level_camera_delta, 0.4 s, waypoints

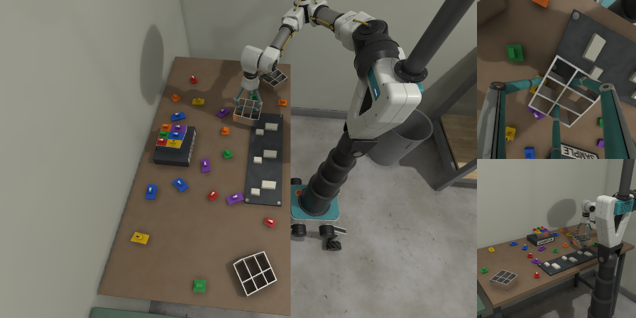R 53 999 875, 0 100 0, -20 0 -98, 55, tips 0 -39 199, 27 15 199, -27 15 199. Base. Camera 1946, 0 86 50, 100 0 0

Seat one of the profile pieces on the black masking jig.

R536499468499403500485t500526494i485479493m514481494
